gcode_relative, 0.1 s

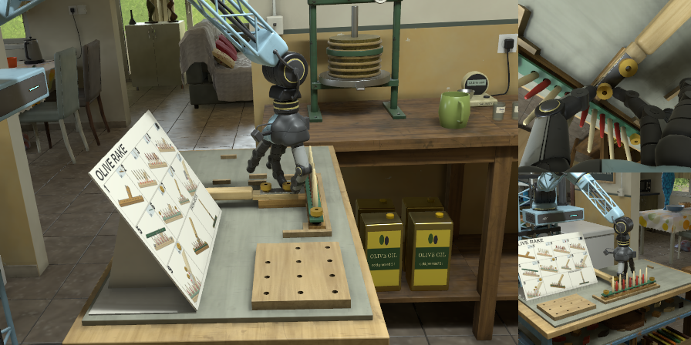R 819 46 74, 0 0 -100, -61 79 0, 26, tips 0 -26 175, 30 121 160, 0 23 178, -30 118 163. Base. Camera 835 -1228 565, -6 94 -34, 100 5 -5

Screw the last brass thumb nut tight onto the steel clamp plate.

G91 G1 X0.2 Y0.4 Z0.1 A0.0 B0.0 C-4.0 S9.5
M100 (thumb) 0.0 2.1 -1.0
M100 (index) 0.0 -3.4 2.7
M100 (middle) 0.0 -2.9 -1.4
M100 (ring) 0.0 -4.3 3.7
